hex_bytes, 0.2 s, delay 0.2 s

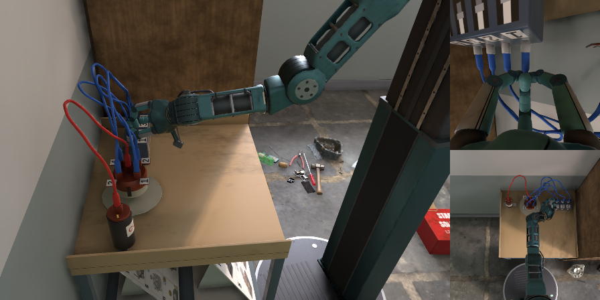R -234 565 830, -89 37 26, -42 -46 -78, 4, tips 0 -9 152, 7 4 146, 12 -7 130. Base. Camera 705, 3 62 79, 100 -5 0

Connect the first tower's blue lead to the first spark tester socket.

800800800800800800F7380061B8A79898E4912800800800800800800
